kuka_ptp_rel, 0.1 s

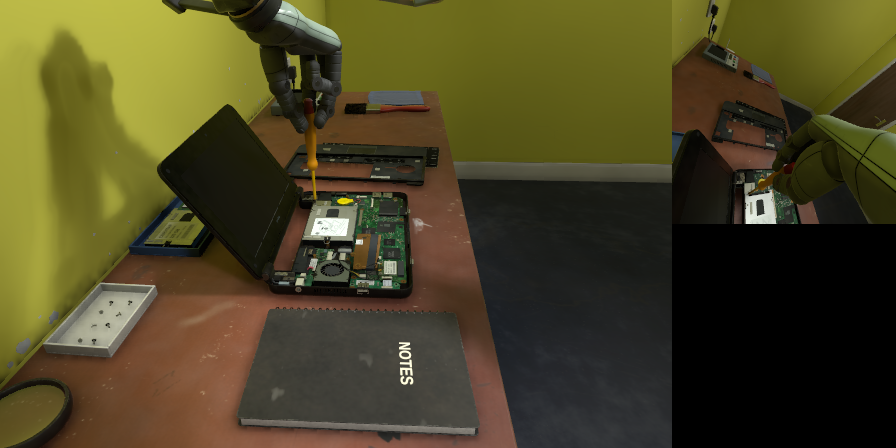R joints -74 35 61 -41 -107 98, 368 514 162, 4 -8 -100, 83 -55 8, 3, tips 19 45 148, 31 65 149, 7 68 149, -14 52 67. Torso joints 736. Camera -289 379 359, 86 13 -49, 13 -99 -4

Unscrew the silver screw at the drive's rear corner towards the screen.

PTP_REL {A1 0.01, A2 0.06, A3 -0.41, A4 0.07, A5 0.26, A6 0.23}
GRIP(0.0)
